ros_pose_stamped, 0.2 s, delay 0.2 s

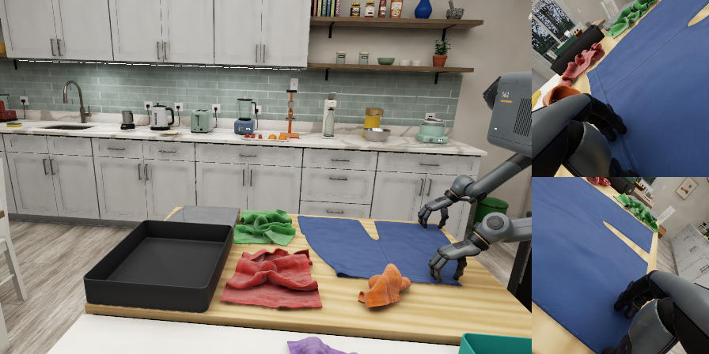R 167 -311 797, 3 0 -100, 100 -1 3, 49, tips 16 14 123, 27 80 125, 6 80 125, -15 78 121. L 284 98 798, 4 1 -100, -100 2 -4, 49, tips 16 -14 124, 26 -79 125, 6 -80 125, -15 -78 121. Base. Camera 812 1096 1388, 7 -96 -28, -100 -8 3
right_pose: {position: {x: 0.1673, y: -0.3112, z: 0.7971}, orientation: {x: 0.710, y: 0.704, z: 0.012, w: 0.010}}
right_gripper: {position: 0.0493}
right_thumb: {thumb_x: 0.0164, thumb_y: 0.0140, thumb_z: 0.1234}
right_index: {index_x: 0.0265, index_y: 0.0797, index_z: 0.1252}
right_middle: {middle_x: 0.0056, middle_y: 0.0799, middle_z: 0.1247}
right_ring: {ring_x: -0.0153, ring_y: 0.0777, ring_z: 0.1211}
left_pose: {position: {x: 0.2842, y: 0.0982, z: 0.7980}, orientation: {x: -0.701, y: 0.713, z: -0.012, w: 0.018}}
left_gripper: {position: 0.0494}
left_thumb: {thumb_x: 0.0160, thumb_y: -0.0136, thumb_z: 0.1235}
left_index: {index_x: 0.0265, index_y: -0.0790, index_z: 0.1246}
left_middle: {middle_x: 0.0056, middle_y: -0.0801, middle_z: 0.1248}
left_ring: {ring_x: -0.0154, ring_y: -0.0780, ring_z: 0.1210}
base: {forward: 0.0000, left: 0.0000, turn_left: 0.000}

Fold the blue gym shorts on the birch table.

right_pose: {position: {x: 0.1700, y: -0.3115, z: 0.7944}, orientation: {x: 0.710, y: 0.704, z: 0.011, w: 0.007}}
right_gripper: {position: 0.0010}
right_thumb: {thumb_x: 0.0191, thumb_y: 0.0459, thumb_z: 0.1166}
right_index: {index_x: 0.0252, index_y: 0.0593, index_z: 0.1216}
right_middle: {middle_x: 0.0056, middle_y: 0.0675, middle_z: 0.1228}
right_ring: {ring_x: -0.0146, ring_y: 0.0697, ring_z: 0.1211}
left_pose: {position: {x: 0.2865, y: 0.0989, z: 0.7947}, orientation: {x: -0.701, y: 0.713, z: -0.013, w: 0.019}}
left_gripper: {position: 0.0000}
left_thumb: {thumb_x: 0.0194, thumb_y: -0.0459, thumb_z: 0.1162}
left_index: {index_x: 0.0249, index_y: -0.0593, index_z: 0.1210}
left_middle: {middle_x: 0.0056, middle_y: -0.0660, middle_z: 0.1225}
left_ring: {ring_x: -0.0145, ring_y: -0.0692, ring_z: 0.1210}
base: {forward: -0.0001, left: 0.0000, turn_left: 0.000}
